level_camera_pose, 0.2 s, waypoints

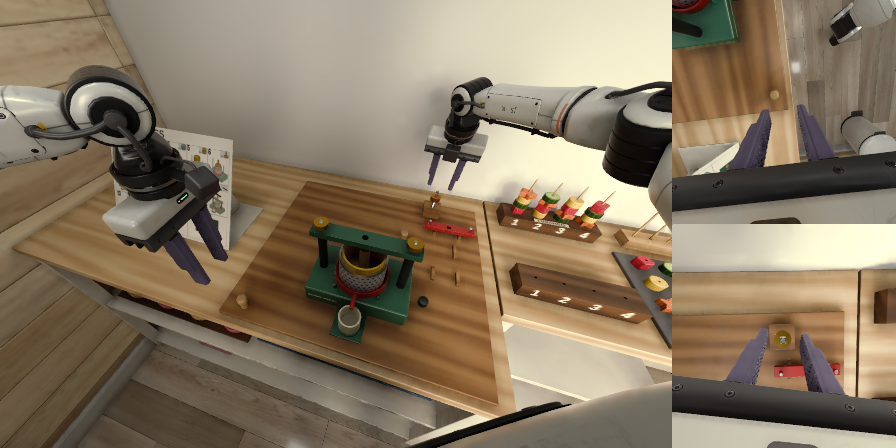R 306 419 592, 12 97 23, 89 0 -46, 46. L -215 346 246, 0 100 -1, -28 0 -96, 39. Base. Head -14 45. Camera 550, 0 71 71, 100 0 0
R577605398512597523589500454046 L446586312500600499472500404039 B500500500 E500500

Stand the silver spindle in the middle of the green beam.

R577606398 E501500
